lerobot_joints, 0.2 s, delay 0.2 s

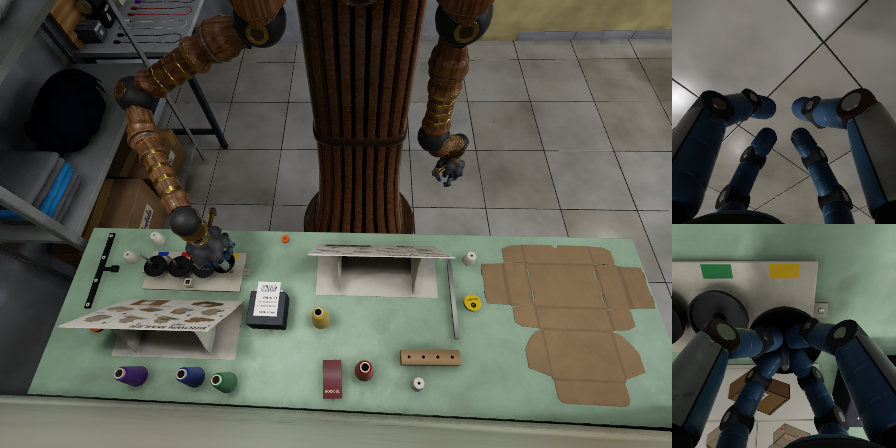R joints 87 67 -115 113 59 -78 -12, 487 -451 873, -1 0 -100, 70 71 0, 12, tips 0 -15 177, 16 -1 177, 1 16 177, -15 0 176. L joints 91 -1 50 51 1 -50 -51, -177 441 426, 0 0 -100, 0 -100 0, 30, tips 0 24 178, 25 0 179, 0 -25 179, -25 0 179. Torso joints 474. Base. Camera 908 17 1975, -46 -7 -89, -6 100 -5
{"right_j1.pos": 87.4, "right_j2.pos": 67.3, "right_j3.pos": -114.9, "right_j4.pos": 113.0, "right_j5.pos": 59.0, "right_j6.pos": -78.3, "right_j7.pos": -11.5, "right_grip.pos": 6, "right_thumb_x.pos": 0.0, "right_thumb_y.pos": -15.4, "right_thumb_z.pos": 176.8, "right_index_x.pos": 16.4, "right_index_y.pos": -1.0, "right_index_z.pos": 176.8, "right_middle_x.pos": 0.6, "right_middle_y.pos": 16.3, "right_middle_z.pos": 177.1, "right_ring_x.pos": -15.3, "right_ring_y.pos": 0.3, "right_ring_z.pos": 176.4, "left_j1.pos": 90.5, "left_j2.pos": -1.1, "left_j3.pos": 49.7, "left_j4.pos": 50.9, "left_j5.pos": 0.9, "left_j6.pos": -50.2, "left_j7.pos": -50.8, "left_grip.pos": 15, "left_thumb_x.pos": 0.0, "left_thumb_y.pos": 24.4, "left_thumb_z.pos": 178.4, "left_index_x.pos": 24.6, "left_index_y.pos": 0.0, "left_index_z.pos": 178.7, "left_middle_x.pos": 0.0, "left_middle_y.pos": -24.7, "left_middle_z.pos": 178.8, "left_ring_x.pos": -24.5, "left_ring_y.pos": -0.1, "left_ring_z.pos": 178.7, "t1.pos": 473.7, "forward.pos": 0.0, "left.pos": 0.0, "turn_left.pos": 0.0}

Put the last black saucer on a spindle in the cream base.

{"right_j1.pos": 87.1, "right_j2.pos": 63.9, "right_j3.pos": -118.0, "right_j4.pos": 108.1, "right_j5.pos": 55.3, "right_j6.pos": -74.7, "right_j7.pos": -13.0, "right_grip.pos": 0, "right_thumb_x.pos": -1.0, "right_thumb_y.pos": 4.6, "right_thumb_z.pos": 163.7, "right_index_x.pos": -13.6, "right_index_y.pos": 1.0, "right_index_z.pos": 155.8, "right_middle_x.pos": 0.6, "right_middle_y.pos": -15.7, "right_middle_z.pos": 154.1, "right_ring_x.pos": 13.8, "right_ring_y.pos": 0.0, "right_ring_z.pos": 155.4, "left_j1.pos": 90.6, "left_j2.pos": -1.0, "left_j3.pos": 49.7, "left_j4.pos": 50.8, "left_j5.pos": 0.9, "left_j6.pos": -50.2, "left_j7.pos": -50.9, "left_grip.pos": 15, "left_thumb_x.pos": 0.0, "left_thumb_y.pos": 25.3, "left_thumb_z.pos": 178.3, "left_index_x.pos": 24.6, "left_index_y.pos": 0.0, "left_index_z.pos": 178.7, "left_middle_x.pos": 0.0, "left_middle_y.pos": -24.7, "left_middle_z.pos": 178.8, "left_ring_x.pos": -24.6, "left_ring_y.pos": -0.1, "left_ring_z.pos": 178.7, "t1.pos": 473.7, "forward.pos": -0.1, "left.pos": -0.1, "turn_left.pos": 0.0}
